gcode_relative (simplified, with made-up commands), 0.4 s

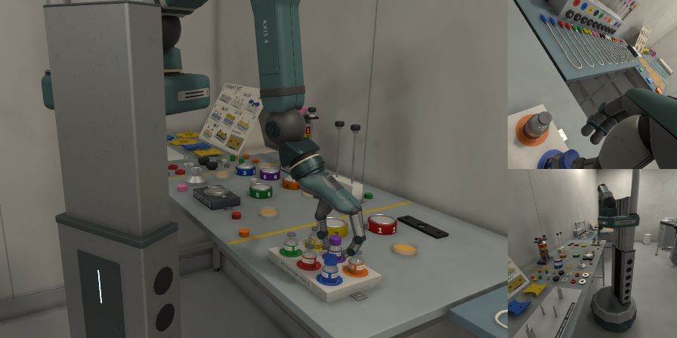R -31 -493 94, -3 -1 -100, -17 -99 2, 28, tips 15 25 124, 24 68 125, 7 68 125. Base. Camera -742 -731 444, 83 48 -27, 51 -86 1

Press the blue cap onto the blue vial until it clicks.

G91 G1 X-2.1 Y-6.3 Z-16.4 A0.2 B-1.2 C-1.4 S28.4
